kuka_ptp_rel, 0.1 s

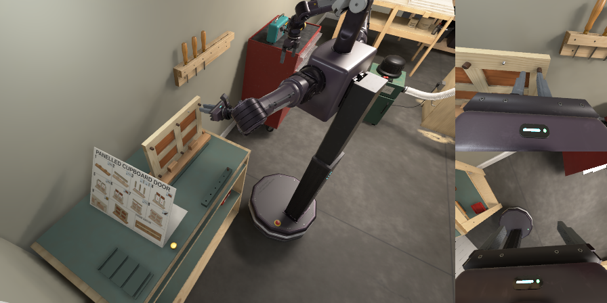R joints -32 132 34 117 -67 28 147, 430 -276 330, 0 0 -100, 0 -100 0, 110. L joints 4 99 -65 134 61 -39 -116, 452 399 288, 94 24 -26, 25 -97 -1, 23. Torso joints 855. Base. Camera -257 997 1050, 43 -48 -76, -71 -70 5

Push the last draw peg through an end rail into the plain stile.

L: PTP_REL {A1 1.39, A2 7.19, A3 1.20, A4 1.51, A5 -10.24, A6 0.20, A7 11.35}
L: GRIP(25.1)
